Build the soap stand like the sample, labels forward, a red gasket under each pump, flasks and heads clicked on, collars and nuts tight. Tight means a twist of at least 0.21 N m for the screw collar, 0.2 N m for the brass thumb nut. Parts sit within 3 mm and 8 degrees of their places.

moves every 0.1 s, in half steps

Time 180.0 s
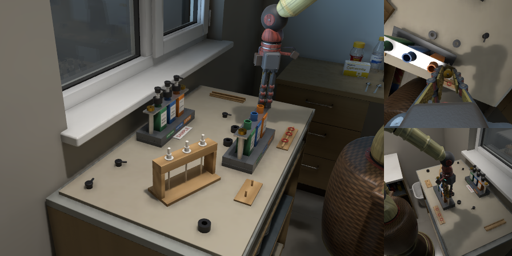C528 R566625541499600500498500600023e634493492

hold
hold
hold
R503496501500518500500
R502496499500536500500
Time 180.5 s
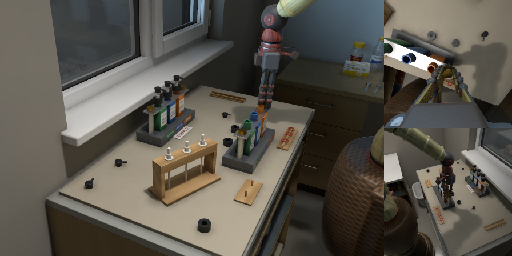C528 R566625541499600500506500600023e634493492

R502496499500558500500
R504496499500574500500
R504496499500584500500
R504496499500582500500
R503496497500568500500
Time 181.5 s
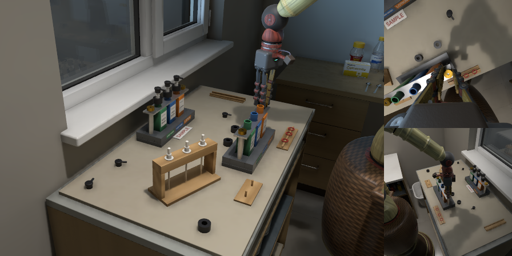C528 R566625541499600500578501563027e634492492

hold
R504498501500494500500
R504498501500474500500
R504498499500450500500
R502496499500418500500
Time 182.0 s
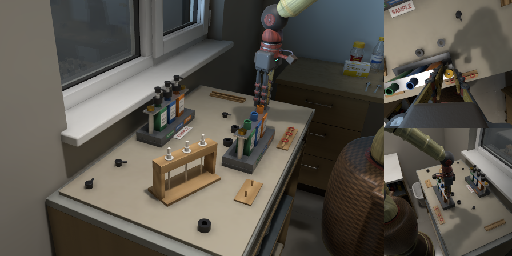C528 R566625540499600500560500580029e634492492

R502496499500396500485
R503498501500402500500
R503498501500426500500
R503496501501460502500
R502496499
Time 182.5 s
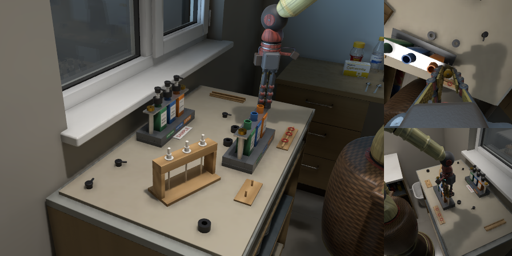C528 R566625541499600500501500600024e634493492

R504496501500498500500
hold
hold
hold
R502496499500524500500
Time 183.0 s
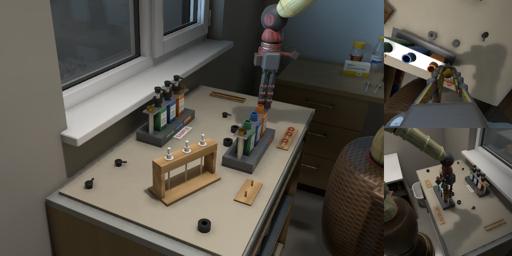C528 R566625541499600500502500600023e634493492

R502496499500552500500
R504496499500584500500
R504496499500602500500
R503496497500594500500
R503496497500572500510
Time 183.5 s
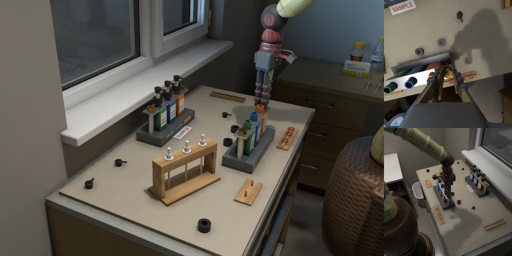C528 R567625541500600500567500574023e634493492

R501496497501542502506
hold
hold
R499496498498502501500
hold
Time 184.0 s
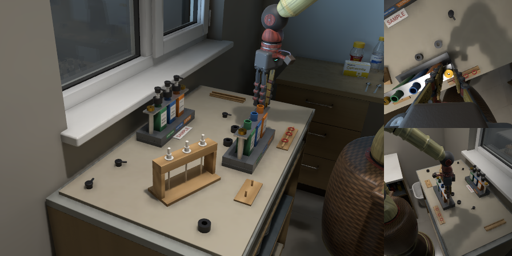C528 R566625541499600500576500565029e634493492

R504498499500496500500
R504498499500476500500
R504498499500450500500
R505498496498418501500
R509498495500396500485
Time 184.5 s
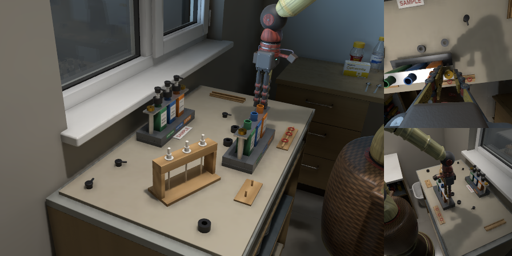C528 R566625541499600500544501590029e634493492

R508498498500402500500
R503498501500426500500
R501498502500460500500
hold
R504496499500498500500
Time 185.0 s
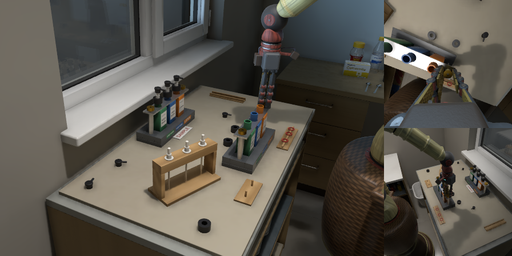C528 R566625541499600500501500600024e634493492

hold
hold
hold
R504496499500524500500
R504496499500552500500
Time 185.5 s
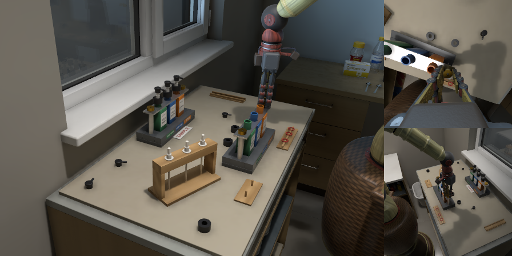C528 R566625541499600500510500599023e634493492

R502496499500586500500
R499496498500604500500
R497496499501598502500
R497496499499574503510
R496496501499542503506
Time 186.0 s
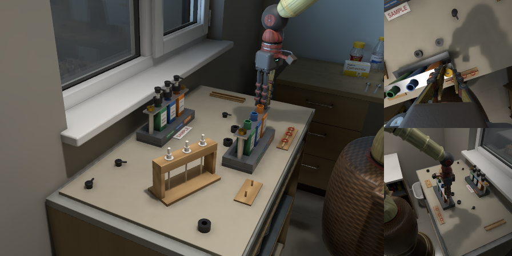C528 R567625540500600500570500571023e634493492

R496496501501518502500
hold
R502496499501498502500
R504496499501478502500
R504496499500452500500
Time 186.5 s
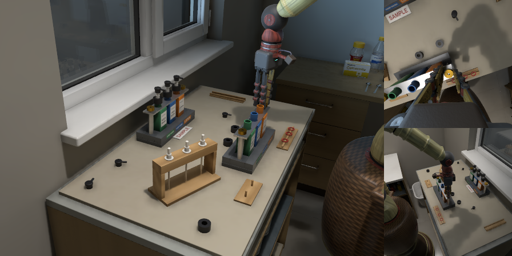C528 R566625541499600500568500573029e634493492

R502498499500418500500
R503498501498398501485
R503498501498406501500
R500496500501430502500
R499496498501460502500
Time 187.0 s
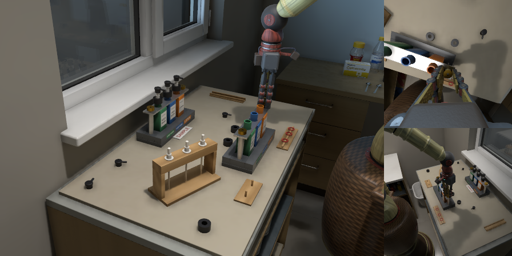C528 R566625541499600500503500600024e634493492

hold
hold
R504496499500500500500
hold
R504496499500504500500
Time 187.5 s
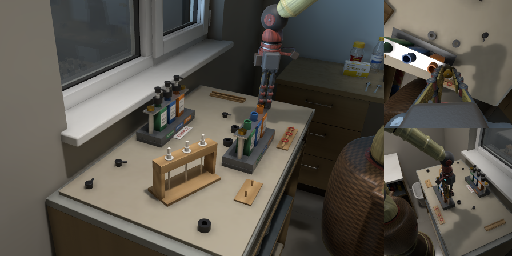C528 R566625541499600500500500600023e634493492

R504496499500524500500
R504496499500550500500
R504496499500582500500
R501496497500604500500
R499496496498598501500
